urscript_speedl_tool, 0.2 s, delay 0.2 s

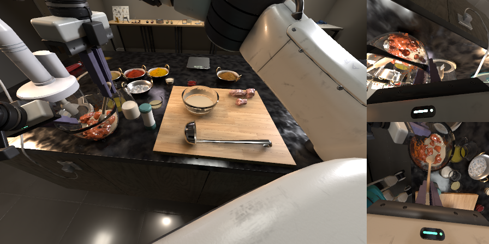R -216 196 306, -6 100 1, 20 0 98, 10. L -423 339 312, -8 78 63, -90 22 -38, 11. Base. Head -22 47. Camera 401, 0 73 68, 100 0 0

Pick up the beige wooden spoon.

speedl(in_tool([0.020, -0.003, 0.038, 0.00, 0.00, 0.00]), a=5) # right
rq_move(255) # right
speedl(in_tool([0.000, 0.000, 0.000, 0.00, 0.00, 0.00]), a=5) # left
rq_move(255) # left
set_base([0.000, 0.000, 0.00])
set_head([0.00, 0.00])
